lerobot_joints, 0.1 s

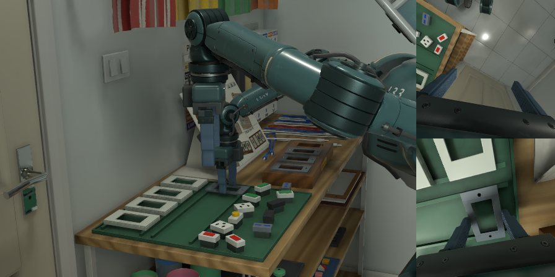R joints 101 60 -122 91 -84 69 46, 472 -377 849, -1 0 -100, -32 -95 0, 63. L joints 116 42 -92 92 -70 104 -128, 462 207 1122, 0 0 -100, 0 100 0, 110. Torso joints 368. Base. Camera 373 1166 1396, 9 -96 -26, -100 -9 -3
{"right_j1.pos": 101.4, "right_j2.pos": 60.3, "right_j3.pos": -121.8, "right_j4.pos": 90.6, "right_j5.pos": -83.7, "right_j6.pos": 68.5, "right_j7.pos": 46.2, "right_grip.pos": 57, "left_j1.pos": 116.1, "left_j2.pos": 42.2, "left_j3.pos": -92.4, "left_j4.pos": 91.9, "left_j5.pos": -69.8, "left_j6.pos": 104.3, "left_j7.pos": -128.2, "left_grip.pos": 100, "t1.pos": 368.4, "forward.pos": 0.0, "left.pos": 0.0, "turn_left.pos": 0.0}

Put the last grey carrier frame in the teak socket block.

{"right_j1.pos": 103.4, "right_j2.pos": 61.2, "right_j3.pos": -120.9, "right_j4.pos": 91.6, "right_j5.pos": -83.3, "right_j6.pos": 71.1, "right_j7.pos": 46.1, "right_grip.pos": 48, "left_j1.pos": 116.1, "left_j2.pos": 42.3, "left_j3.pos": -92.4, "left_j4.pos": 91.9, "left_j5.pos": -69.8, "left_j6.pos": 104.3, "left_j7.pos": -128.2, "left_grip.pos": 100, "t1.pos": 368.4, "forward.pos": -0.1, "left.pos": 0.0, "turn_left.pos": 0.0}
